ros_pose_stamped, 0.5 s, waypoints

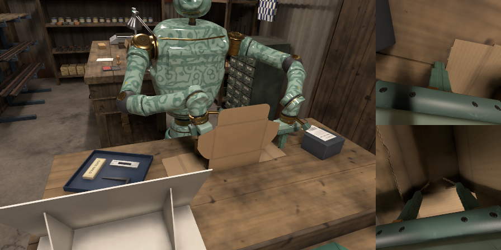R 528 -105 76, 5 23 -97, 100 -1 4, 71. L 538 260 14, 1 -1 -100, -2 -100 1, 0. Base. Camera 1201 -439 583, -82 31 -48, 35 94 2
right_pose: {position: {x: 0.5284, y: -0.1048, z: 0.0758}, orientation: {x: -0.705, y: -0.699, z: -0.097, w: 0.065}}
right_gripper: {position: 0.0709}
left_pose: {position: {x: 0.5375, y: 0.2605, z: 0.0144}, orientation: {x: 1.000, y: -0.011, z: 0.004, w: 0.003}}
left_gripper: {position: 0.0000}
base: {forward: 0.0000, left: 0.0000, turn_left: 0.000}

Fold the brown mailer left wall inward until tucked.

right_pose: {position: {x: 0.5294, y: -0.1050, z: 0.0624}, orientation: {x: -0.706, y: -0.700, z: -0.093, w: 0.059}}
left_pose: {position: {x: 0.5389, y: 0.2564, z: 0.0076}, orientation: {x: 1.000, y: -0.014, z: 0.005, w: 0.003}}
base: {forward: 0.0000, left: -0.0001, turn_left: 0.000}
